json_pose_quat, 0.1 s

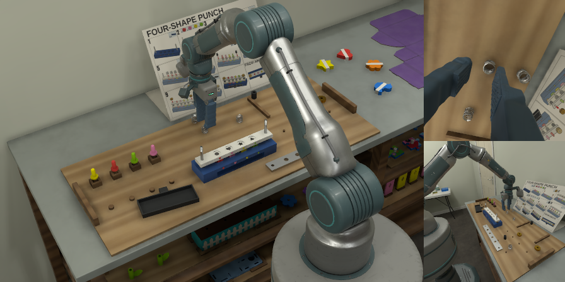R 659 -108 59, 0 0 -100, 99 -16 0, 33. Base. Camera -482 761 1174, 60 -47 -65, -64 -77 -4
{"arm": {"position": [0.659, -0.108, 0.059], "rotation": [0.003, -0.762, -0.648, 0.000], "gripper": 0.033}, "base": [0.000, 0.000, 0.000]}

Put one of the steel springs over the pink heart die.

{"arm": {"position": [0.661, -0.108, 0.052], "rotation": [-0.002, -0.762, -0.647, -0.004]}}
